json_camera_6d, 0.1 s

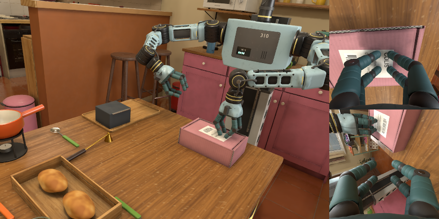R 75 -86 1056, 72 69 6, -62 61 50, 28, tips 19 -22 131, 19 23 131, -19 22 131, -19 -22 131. L 243 92 944, -11 92 39, 74 33 -58, 11, tips 19 14 131, 19 -14 131, -19 -13 131, -19 13 131. Base. Camera 521, 10 -91 -39
{"right": {"position": [0.075, -0.086, 1.056], "rotation": [-0.304, 0.399, -0.865, -0.621, 0.605, 0.497], "gripper": 0.028, "thumb": [0.019, -0.022, 0.131], "index": [0.019, 0.023, 0.131], "middle": [-0.019, 0.022, 0.131], "ring": [-0.019, -0.022, 0.131]}, "left": {"position": [0.243, 0.092, 0.944], "rotation": [0.659, -0.226, 0.717, 0.744, 0.331, -0.580], "gripper": 0.011, "thumb": [0.019, 0.014, 0.131], "index": [0.019, -0.014, 0.131], "middle": [-0.019, -0.013, 0.131], "ring": [-0.019, 0.013, 0.131]}, "base": [0.000, 0.000, 0.000]}

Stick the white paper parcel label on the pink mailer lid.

{"right": {"position": [0.074, -0.085, 1.055], "rotation": [-0.304, 0.399, -0.865, -0.621, 0.605, 0.498], "gripper": 0.028, "thumb": [0.019, -0.022, 0.131], "index": [0.019, 0.022, 0.131], "middle": [-0.019, 0.022, 0.131], "ring": [-0.019, -0.022, 0.131]}, "left": {"position": [0.234, 0.079, 0.947], "rotation": [0.661, -0.235, 0.713, 0.744, 0.332, -0.580], "gripper": 0.011, "thumb": [0.019, 0.013, 0.131], "index": [0.019, -0.014, 0.131], "middle": [-0.019, -0.014, 0.131], "ring": [-0.019, 0.014, 0.131]}, "base": [0.000, 0.000, 0.000]}
